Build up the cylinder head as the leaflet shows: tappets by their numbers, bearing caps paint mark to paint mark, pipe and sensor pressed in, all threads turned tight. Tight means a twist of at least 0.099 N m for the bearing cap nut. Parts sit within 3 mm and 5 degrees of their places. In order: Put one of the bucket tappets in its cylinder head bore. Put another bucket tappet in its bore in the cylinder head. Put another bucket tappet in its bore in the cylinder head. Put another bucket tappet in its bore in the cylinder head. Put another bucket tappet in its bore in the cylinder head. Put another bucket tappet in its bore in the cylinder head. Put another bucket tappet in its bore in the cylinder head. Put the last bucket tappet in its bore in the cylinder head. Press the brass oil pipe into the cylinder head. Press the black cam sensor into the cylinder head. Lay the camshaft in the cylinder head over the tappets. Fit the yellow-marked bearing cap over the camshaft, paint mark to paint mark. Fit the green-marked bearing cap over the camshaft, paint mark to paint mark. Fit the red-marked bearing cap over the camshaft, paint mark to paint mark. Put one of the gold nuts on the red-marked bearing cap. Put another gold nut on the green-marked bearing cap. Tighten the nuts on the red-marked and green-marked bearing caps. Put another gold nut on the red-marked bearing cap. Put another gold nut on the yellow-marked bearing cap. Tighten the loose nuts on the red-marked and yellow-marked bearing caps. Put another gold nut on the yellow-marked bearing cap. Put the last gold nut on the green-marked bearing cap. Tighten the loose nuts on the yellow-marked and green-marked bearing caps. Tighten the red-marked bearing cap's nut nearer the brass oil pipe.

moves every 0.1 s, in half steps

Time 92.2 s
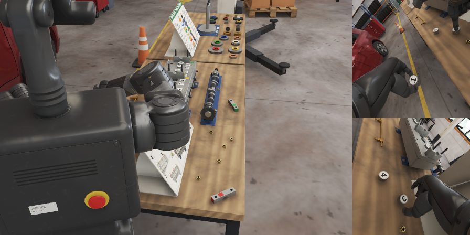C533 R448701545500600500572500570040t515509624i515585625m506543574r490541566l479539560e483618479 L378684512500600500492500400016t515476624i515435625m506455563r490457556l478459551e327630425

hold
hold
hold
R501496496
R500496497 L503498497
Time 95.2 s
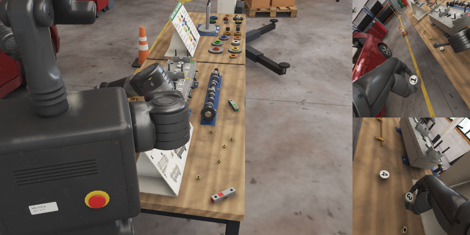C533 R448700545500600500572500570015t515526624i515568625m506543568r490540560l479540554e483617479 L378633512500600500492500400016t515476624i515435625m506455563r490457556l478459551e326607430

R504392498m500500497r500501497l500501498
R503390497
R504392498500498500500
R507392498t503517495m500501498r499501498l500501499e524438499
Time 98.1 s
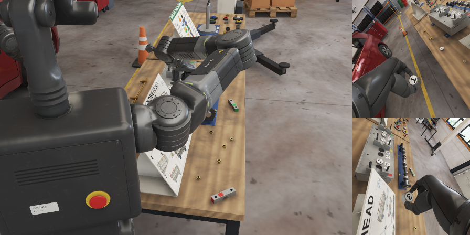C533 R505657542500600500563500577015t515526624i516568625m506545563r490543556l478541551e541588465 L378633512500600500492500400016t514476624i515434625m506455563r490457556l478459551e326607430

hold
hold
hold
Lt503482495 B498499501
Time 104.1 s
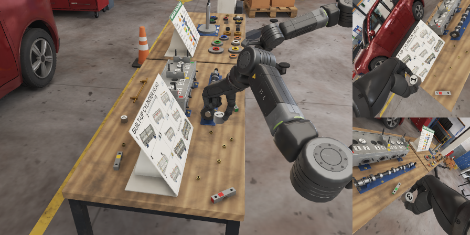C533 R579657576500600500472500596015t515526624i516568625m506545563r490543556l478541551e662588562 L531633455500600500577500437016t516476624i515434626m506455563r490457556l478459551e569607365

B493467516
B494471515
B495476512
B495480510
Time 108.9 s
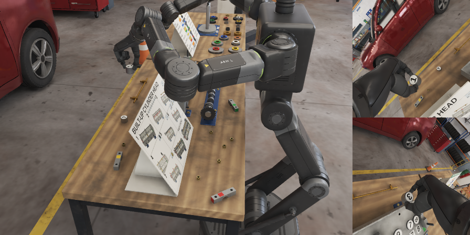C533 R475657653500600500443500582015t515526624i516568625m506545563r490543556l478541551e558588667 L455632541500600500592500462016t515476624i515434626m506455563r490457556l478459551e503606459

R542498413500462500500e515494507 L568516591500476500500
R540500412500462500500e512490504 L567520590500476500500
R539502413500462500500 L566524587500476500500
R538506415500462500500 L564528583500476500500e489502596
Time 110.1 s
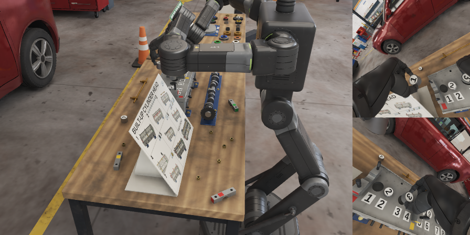C533 R494677612500600500402500518015t515526624i516568625m506545563r490543556l478541551e557595668 L481645576500600500600500494016t515476624i515434626m506455563r490457556l478459551e498606495

R501520498
R501504498499500502500
hold
hold
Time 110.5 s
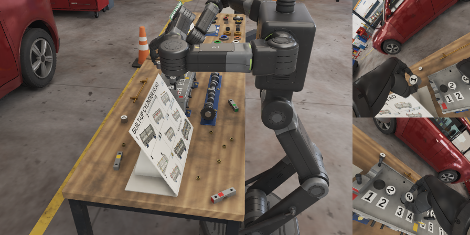C533 R494680612500600500402500518015t515526624i516568625m506545563r490543556l478541551e557597668 L481645576500600500600500494016t515476624i515434626m506455563r490457556l478459551e498606495

R502502501
R502508501
R502510501
R500510500
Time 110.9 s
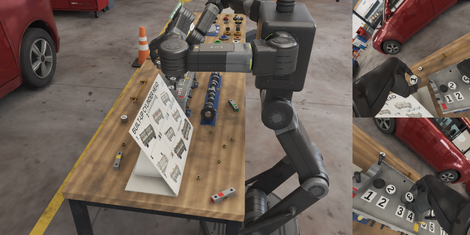C533 R494681612500600500402500518015t515526624i516568625m506545563r490543556l478541551e557598668 L481645576500600500600500494016t515476624i515434626m506455563r490457556l478459551e498606495

R501514498
R501518498
R501510498
hold
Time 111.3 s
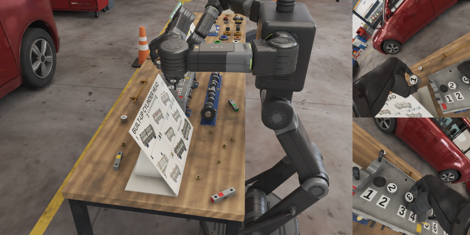C533 R494685612500600500402500518016t515525625i516567625m506545563r490543556l478541551e556600668 L481645576500600500600500494016t515476624i515434626m506455563r490457556l478459551e498606495

hold
R501498498500498500500t502513497i501487497
Rt500505499i500496499
Rt500499500i500501500 L501498498
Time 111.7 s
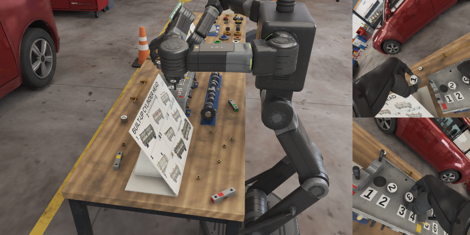C533 R494685612500600499402500517016t515525625i515568625m506545563r490543556l478541551e557600668 L481645576500600500600500494016t515476624i515434626m506455563r490457556l478459551e498606495

Rt500499500
R501496498t500498500i501501500
R503490497t500498500i501502500
R503474497t500494500i500506500m500500502r500499501l500499501e503482500
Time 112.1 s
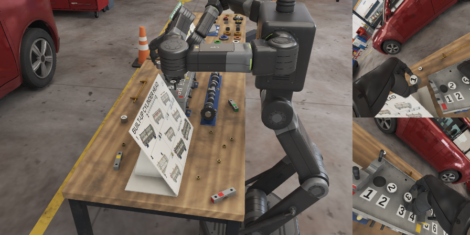C533 R494685612500600500402500517019t515523625i516569625m506545563r490543556l478541551e557600668 L481645576500600500600500494016t515476624i515434626m506455563r490457556l478459551e498606495

R503456500502498501500t500489500i499511500m500499506r500499502l500499504e509472502 Lt500482495
R504432508500492500500t500487500i499513500m500498507r500500505l500499503e530462511
R505416519500484500500m500499507r500499504l501499506e557466528
R509416540500478500500m500500505r500499507e581484537
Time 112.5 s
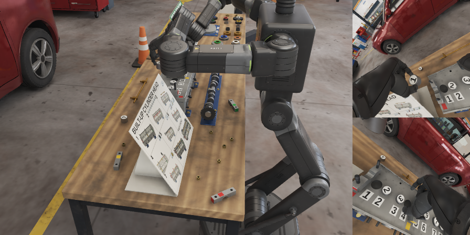C533 R494671615500600500401500511038t515510625i515583625m506543571r490542560l478540555e564593671 L481645576500600500600500494016t514475624i515434626m506455563r490457556l478459551e498606495

R512424558500476500500r500499505l501499504 L504500501502498501500
R515444571500476500500m500501502r500499503 L512514510500494500500
R515456574500476500500r500500502 L521526522500490500500
R514472563500480500500r500500501 L528550535500486500500
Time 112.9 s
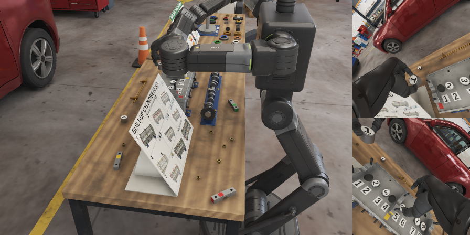C533 R497659629500600499400500494041t515508625i515584625m506544574r490540565l479539559e583593678 L483648578500600500600500498016t514475624i515434626m506455563r490457556l478459551e499608499

R509484543502486501500 L533568542500482500500
R504492521t500501500 L530582537500480500500t503482495e518544558
L524588527500482500500e518544548
R501498496 L516586515502486501500
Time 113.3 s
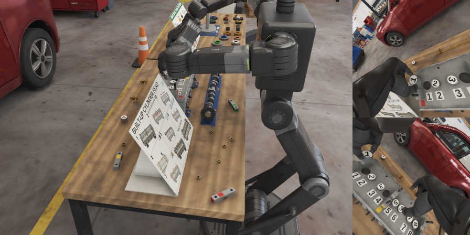C533 R498657636499600500401499488041t515509625i515584625m506544574r490540566l479539559e589595679 L488665587500600500599500511016t515475624i515434626m506455563r490457556l478459551e502617511

L511578506502488501500
L504562501
L503540500
L501520498
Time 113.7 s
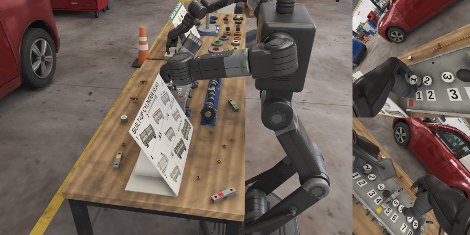C533 R498657635499600500401499488040t515509625i515584625m506544574r490540566l479539559e588595679 L490679588500600500599500517016t515476624i515434626m506455563r490457556l478459551e505625513

hold
hold
L503496497
hold
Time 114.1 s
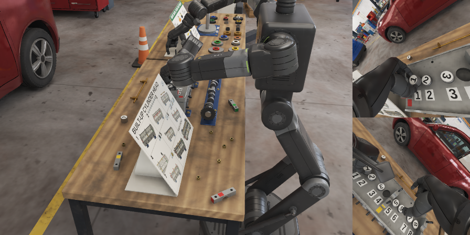C533 R498657635499600500401499488040t515509625i515584625m506544574r490540566l479539559e588595679 L490680588500600500599500516016t515476624i515434626m506455563r490457556l478459551e505626513

hold
L501496496
hold
L503496497
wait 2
L501500496
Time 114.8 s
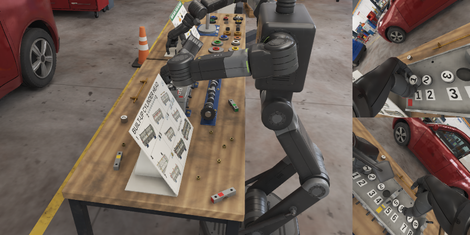C533 R498657635499600500401499488040t515509625i515584625m506544574r490540566l479539559e588595679 L490680588500600500599500517016t515476624i515434626m506455563r490457556l478459551e505625513

L501504493
L499506492
L501506493
L502508494
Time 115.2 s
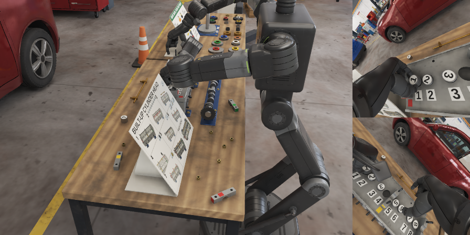C533 R498657635499600500401499488040t515509625i515584625m506544574r490540566l479539559e588595679 L489681587500600500599500517016t515476624i515434626m506455563r490457556l478459551e505626512

L503510497
L501514498
L501516498e502500507
Le501496506
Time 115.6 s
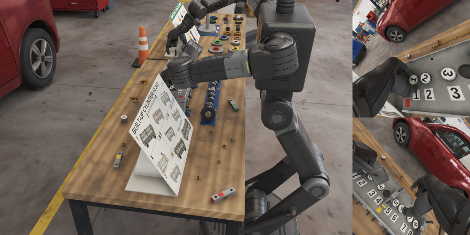C533 R498657635499600500401499488040t515509625i515584625m506544574r490540566l479539559e588595679 L490685587500600500599500516016t515476624i515434626m506455563r490457556l478459551e505627512

hold
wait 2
Lt500503500i500498500l501500500
Lt499506500i499497500
Lt499507500
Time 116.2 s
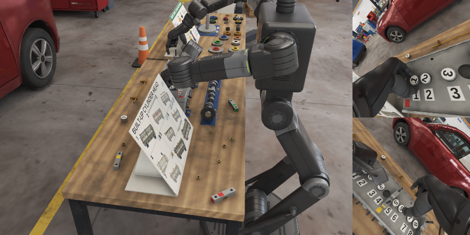C533 R498657635499600500401499488040t515509625i515584625m506544574r490540566l479539559e588595679 L489685587500600500599500516021t515480624i515432626m506455563r490457556l478458551e505627512

Li499497500
L501500496t500499500i499497499
Lt501496500i500497499
Li499495500
Lt501495500
